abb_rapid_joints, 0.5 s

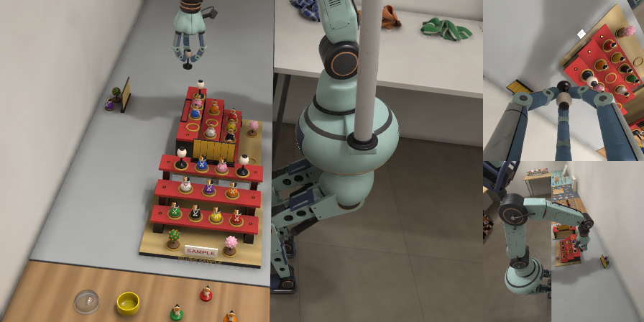R joints -6 6 103 -1 60 -99, 420 47 972, -1 0 -100, -27 96 0, 15, tips 0 -16 146, 15 9 146, -12 7 145. Torso joints 171. Base. Camera 280 1530 1808, -3 -77 -63, -99 -5 11
MoveAbsJ [-6.4,5.8,103.4,-1.3,60.2,-98.6], vmax, fine, tool0;
g_MoveTo 15.3;
Set_thumb [0.0,-16.0,146.3];
Set_index [14.6,8.9,146.0];
Set_middle [-12.1,6.9,145.1];
Set_torso [171.2];
Set_base [0.0,0.0,0.0];

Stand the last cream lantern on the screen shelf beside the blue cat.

MoveAbsJ [-26.9,7.5,100.5,-4.9,62.9,-79.5], vmax, fine, tool0;
g_MoveTo 0.5;
Set_thumb [0.0,-10.0,143.3];
Set_index [6.6,0.9,141.0];
Set_middle [-6.6,5.4,142.6];
Set_base [0.0,0.2,0.0];
